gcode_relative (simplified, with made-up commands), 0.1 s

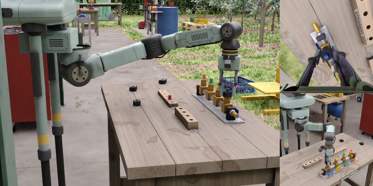R 850 -70 113, 0 0 -100, -95 32 0, 33. Base. Camera 473 -1619 518, 1 97 -26, 100 -1 -1

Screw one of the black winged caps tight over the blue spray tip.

G91 G1 X-0.3 Y-0.3 Z-0.3 A-0.2 B0.1 C-11.2 S23.2
